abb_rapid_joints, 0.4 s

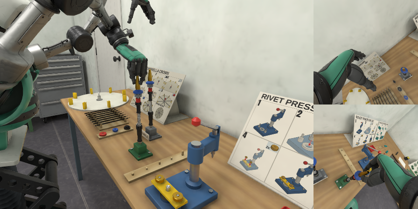R joints 149 19 -119 103 -77 95 -56, 478 -83 310, 0 0 -100, 57 -82 0, 4, tips 14 32 124, 16 58 125, 6 44 65, -10 41 57, -22 41 52. L joints 113 12 -31 58 37 -115 21, 599 157 534, 0 0 -100, -100 0 0, 96, tips 15 12 123, 21 -106 124, 4 -106 125, -13 -107 122, -28 -104 102. Torso joints 210. Base. Camera 211 -779 468, 42 85 -32, 90 -44 -1
T_ROB_R: MoveAbsJ [148.7,18.8,-118.9,103.0,-76.9,95.3,-56.2], vmax, fine, tool0;
T_ROB_R: g_MoveTo 3.6;
T_ROB_R: Set_thumb [13.7,32.2,124.1];
T_ROB_R: Set_index [15.9,57.5,125.2];
T_ROB_R: Set_middle [6.4,44.0,64.5];
T_ROB_R: Set_ring [-9.6,41.4,57.3];
T_ROB_R: Set_little [-21.5,40.6,51.7];
T_ROB_L: MoveAbsJ [113.2,11.5,-30.8,58.1,36.6,-115.4,20.9], vmax, fine, tool0;
T_ROB_L: g_MoveTo 96.0;
T_ROB_L: Set_thumb [15.0,12.0,123.1];
T_ROB_L: Set_index [21.1,-105.6,124.2];
T_ROB_L: Set_middle [4.0,-106.2,125.3];
T_ROB_L: Set_ring [-12.6,-106.9,121.5];
T_ROB_L: Set_little [-28.1,-104.4,102.2];
Set_torso [209.6];
Set_base [0.0,0.0,0.0];

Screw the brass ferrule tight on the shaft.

T_ROB_R: MoveAbsJ [142.9,6.0,-124.1,79.3,-55.8,111.8,-24.1], vmax, fine, tool0;
T_ROB_R: g_MoveTo 0.0;
T_ROB_R: Set_thumb [17.7,45.4,120.1];
T_ROB_R: Set_index [17.3,46.2,121.3];
T_ROB_R: Set_middle [6.4,45.0,63.3];
T_ROB_R: Set_ring [-10.6,42.7,55.8];
T_ROB_R: Set_little [-21.6,41.8,50.5];
T_ROB_L: MoveAbsJ [113.0,11.5,-30.8,58.1,36.6,-115.3,20.8], vmax, fine, tool0;
Set_base [0.1,0.2,0.0];
